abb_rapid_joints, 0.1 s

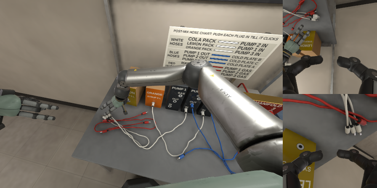R joints 85 6 -105 80 -57 -16 47, 598 83 119, 31 21 -93, -41 91 6, 25, tips 0 -22 129, 23 103 129, 0 21 130, -23 102 129. L joints 91 99 -84 124 -55 10 -5, 493 388 331, 54 -39 -75, 58 82 -1, 26, tips 0 23 129, 23 -102 129, 0 -21 130, -23 -103 129. Torso joints 813. Base. Camera 133 -7 738, 66 -9 -75, -13 -99 0
T_ROB_R: MoveAbsJ [84.8,6.0,-104.7,79.6,-56.6,-16.5,47.4], vmax, fine, tool0;
T_ROB_R: g_MoveTo 25.4;
T_ROB_R: Set_thumb [0.0,-22.4,128.6];
T_ROB_R: Set_index [23.0,102.5,128.9];
T_ROB_R: Set_middle [0.0,20.7,130.4];
T_ROB_R: Set_ring [-23.0,102.5,129.0];
T_ROB_L: MoveAbsJ [91.2,98.8,-83.7,123.7,-54.5,10.1,-5.1], vmax, fine, tool0;
T_ROB_L: g_MoveTo 25.6;
T_ROB_L: Set_thumb [0.0,22.7,128.8];
T_ROB_L: Set_index [23.0,-102.2,129.3];
T_ROB_L: Set_middle [0.0,-20.6,130.3];
T_ROB_L: Set_ring [-23.0,-102.9,128.7];
Set_torso [813.5];
Set_base [0.0,0.0,0.0];

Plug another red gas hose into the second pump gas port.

T_ROB_R: MoveAbsJ [81.6,-1.1,-105.3,70.2,-54.5,-13.9,43.2], vmax, fine, tool0;
T_ROB_R: g_MoveTo 25.2;
T_ROB_R: Set_thumb [0.0,-22.6,128.7];
T_ROB_R: Set_index [23.0,102.6,128.9];
T_ROB_R: Set_middle [0.0,21.0,130.3];
T_ROB_R: Set_ring [-23.0,102.3,129.3];
T_ROB_L: MoveAbsJ [91.3,98.8,-83.7,123.8,-54.6,10.1,-5.1], vmax, fine, tool0;
T_ROB_L: g_MoveTo 25.9;
T_ROB_L: Set_thumb [0.0,22.7,129.2];
T_ROB_L: Set_index [23.0,-101.9,129.7];
T_ROB_L: Set_middle [0.0,-20.5,130.3];
T_ROB_L: Set_ring [-23.0,-102.2,129.0];
Set_base [0.0,0.2,0.0];
